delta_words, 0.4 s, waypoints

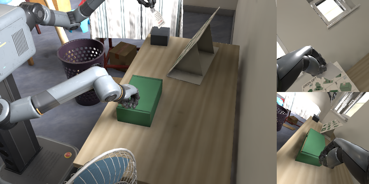R -57 768 834, 8 99 12, 55 -14 82, 0, tips 17 40 124, 24 52 124, 6 50 124, -13 51 121. L 50 557 1319, 58 74 -33, -65 67 36, 0, tips 17 -43 123, 24 -54 124, 6 -54 125, -13 -49 119. Base. Camera 926, -1 64 76, 100 2 0

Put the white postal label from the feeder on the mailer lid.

R right 0t500502499i500498499m500499500r499501500 L right 9 down 37 near 146 tipaway 12 ccw 15 tipright 4 open 1t504479491i499514494m500509496r500500500 B500500500
